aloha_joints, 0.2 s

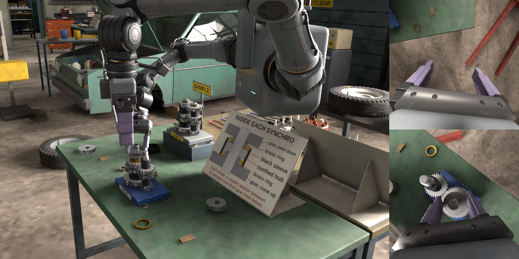R joints 77 67 -98 115 -46 -1 -116, 439 -220 157, 17 47 -87, 94 -35 0, 57. L joints 144 39 -139 95 -79 38 131, 500 343 446, 0 0 -100, 0 100 0, 94. Torso joints 551. Base. Camera 529 1131 732, -22 -92 -34, -97 22 1
[2.513, 0.688, -2.427, 1.651, -1.371, 0.661, 2.291, 1.00, 1.338, 1.163, -1.718, 2.010, -0.801, -0.013, -2.029, 0.60, 0.551, 0.000, 0.000, 0.000]

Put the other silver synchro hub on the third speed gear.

[2.513, 0.688, -2.427, 1.651, -1.370, 0.661, 2.292, 1.00, 1.325, 1.156, -1.722, 1.997, -0.788, -0.019, -2.041, 0.50, 0.551, 0.000, 0.000, 0.000]
